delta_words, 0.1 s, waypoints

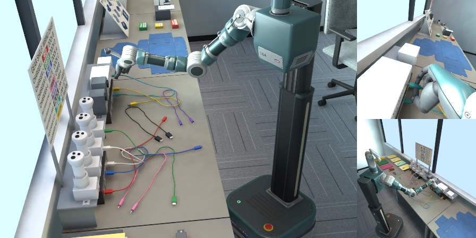R -372 1046 1910, -43 90 -1, -2 0 100, 1, tips 18 35 106, 20 56 108, 7 45 63, -10 43 56, -22 42 51. Base. Camera 1168, -3 57 82, 100 5 0

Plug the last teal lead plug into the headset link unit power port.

R left 3 up 2 near 1 cw 2 tipleft 1 close 1t502511495i501489493m500500500r500500500l501499501 B500500500
